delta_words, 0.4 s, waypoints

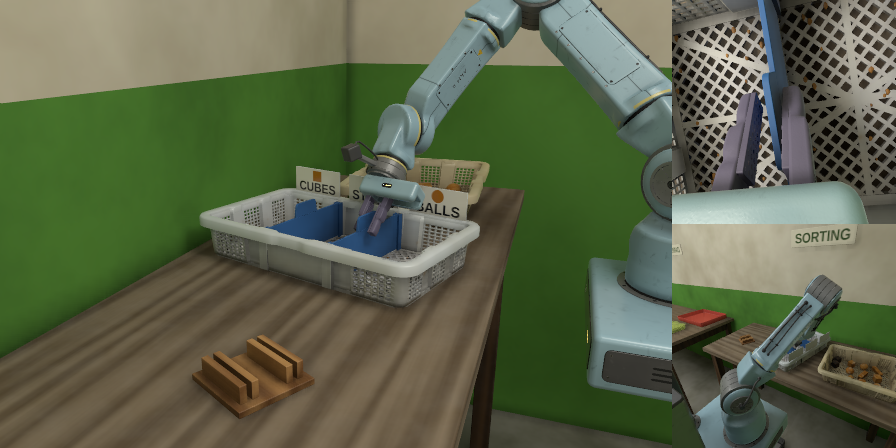R 45 298 941, -40 74 -53, -81 -1 59, 16. Base. Camera 374, 0 30 95, 100 0 0

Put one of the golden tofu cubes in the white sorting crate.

R right 9 up 139 away 21 cw 1 B500500500
